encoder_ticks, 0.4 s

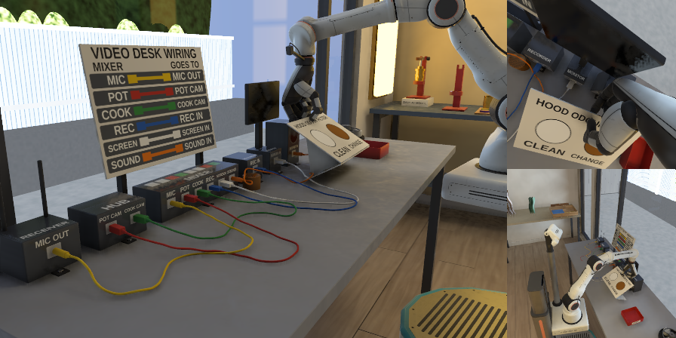R joints -24 31 72 -28 92 -4, 582 274 156, -60 -3 -80, 80 1 -60, 0, tips 23 53 154, 27 74 157, 9 64 89, -15 61 79, -31 59 72. Torso joints 394. Base. Camera -231 1477 372, 64 -72 -25, -75 -66 0
1772,2405,2871,1729,3090,1998,0,23,53,154,27,74,157,9,64,89,-15,61,79,-31,59,72,394,0,0,2048

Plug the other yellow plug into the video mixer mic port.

1769,2364,2926,1750,3027,2029,0,27,71,146,31,54,142,9,64,89,-15,61,79,-30,58,73,394,0,0,2048
